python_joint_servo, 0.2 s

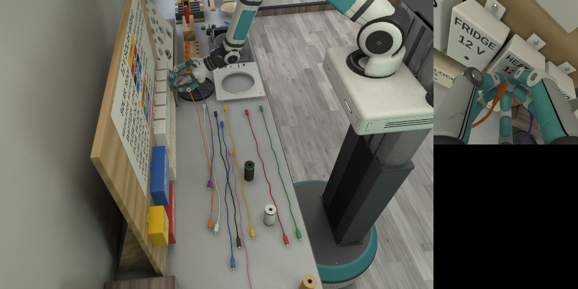R joints 33 54 106 -42 -48 123, 685 -260 261, 89 1 -45, -13 -95 -28, 22, tips 0 -19 147, 18 -5 147, 11 15 147, -12 17 147, -20 -6 147. Torso joints 922. Base. Camera 561 768 1059, -1 -65 -76, -100 8 -5
arm.servo_j([0.582, 0.949, 1.858, -0.738, -0.844, 2.139])
arm.gripper.move(0.022)
arm.move_thumb(0.000, -0.019, 0.147)
arm.move_index(0.018, -0.005, 0.147)
arm.move_middle(0.011, 0.015, 0.147)
arm.move_ring(-0.012, 0.017, 0.147)
arm.move_little(-0.020, -0.006, 0.147)
torso.move(0.922)
base.move(0.000, 0.000, 0.000)

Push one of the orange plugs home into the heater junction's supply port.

arm.servo_j([0.582, 0.968, 1.845, -0.716, -0.887, 2.123])
arm.gripper.move(0.019)
arm.move_thumb(0.000, -0.018, 0.146)
arm.move_index(0.018, -0.005, 0.146)
arm.move_ring(-0.015, -0.002, 0.140)
arm.move_little(-0.008, 0.011, 0.138)
